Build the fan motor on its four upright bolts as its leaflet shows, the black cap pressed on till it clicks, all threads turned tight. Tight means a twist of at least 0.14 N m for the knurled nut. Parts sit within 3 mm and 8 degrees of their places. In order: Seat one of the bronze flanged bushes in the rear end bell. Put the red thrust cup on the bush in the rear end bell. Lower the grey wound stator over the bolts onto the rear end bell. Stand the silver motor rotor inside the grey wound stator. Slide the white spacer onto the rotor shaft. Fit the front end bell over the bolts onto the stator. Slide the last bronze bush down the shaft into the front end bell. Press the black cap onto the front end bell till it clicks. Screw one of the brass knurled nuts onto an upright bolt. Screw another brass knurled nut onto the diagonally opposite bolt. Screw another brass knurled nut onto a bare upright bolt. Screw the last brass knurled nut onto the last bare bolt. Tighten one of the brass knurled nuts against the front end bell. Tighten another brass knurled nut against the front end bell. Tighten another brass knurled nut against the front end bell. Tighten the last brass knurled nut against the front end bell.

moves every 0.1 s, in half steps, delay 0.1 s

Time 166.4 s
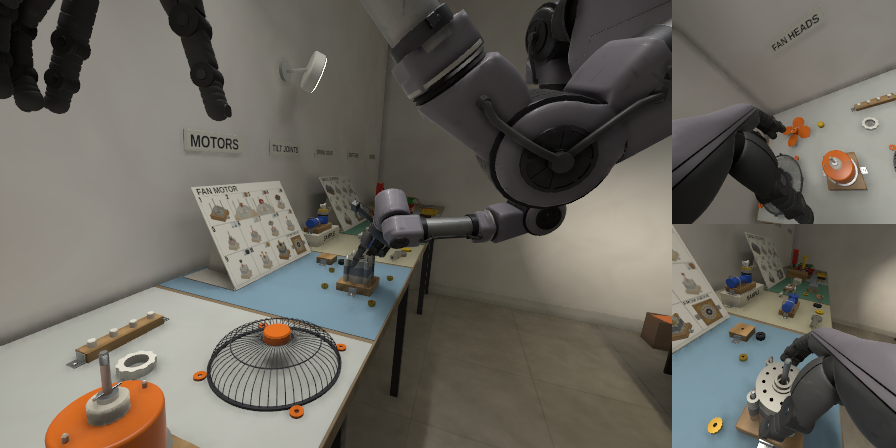C512 R519569467459589517538499593083t515498624i525595625m505596625r489540566l473537559e610523426 L463492308500600500600500505096t515512623i526395624m505394625r484394622l460398603e545496325

R500464500
R500450500
R502444504500500497500t500504500i500499500m500498500
R507440522497500492500t500507500i500495500m500495500
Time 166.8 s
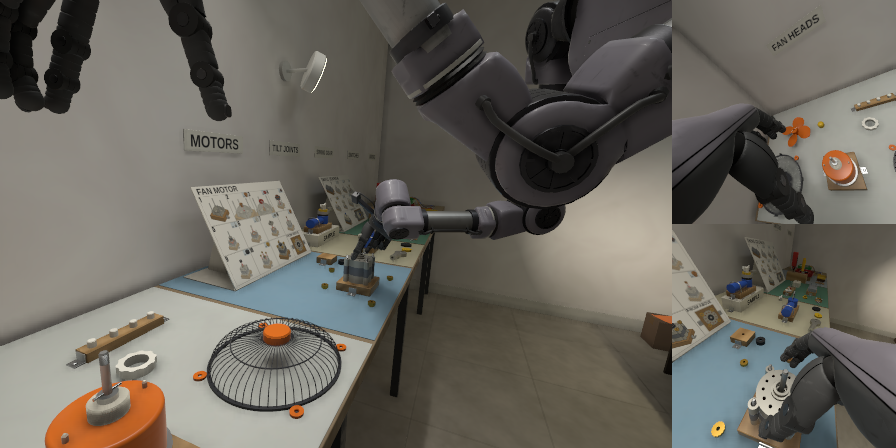C512 R519562467458589517538499593083t515498624i525595626m505596625r489540566l473537559e610523427 L463492308500600500600500505096t515512623i526395624m505394625r484394622l460398603e545496325

R514440542493500483500t500510500i499492500m500491500
R519450560490498475500t500511500i499490500m500490500
R524466569487498470500t500511500i499490500m500489500
R525508568487500470500t500511500i499489500m500489500
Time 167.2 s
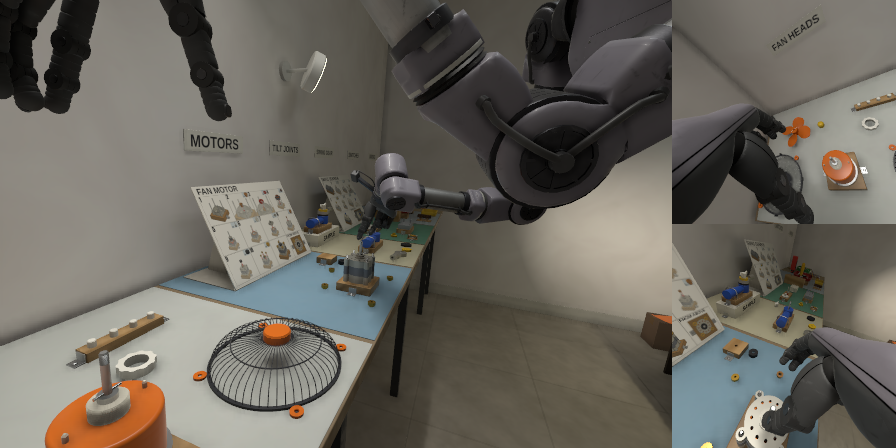C512 R521551473466593514537499593068t515506624i524589626m505589625r489540566l473537559e608518443 L463492308500600500600500505096t515512623i526395624m505394625r484394622l460398603e545496325

R523552561490500472500t500511500i499489500m500489500
R520580550492500476500t500501500i500499500m500499500
R515584540493500483500t501512498i500494499m500494498r500501499l500500499
R512582535494500486500t500499500i500497500m500498500r500500501l500501500
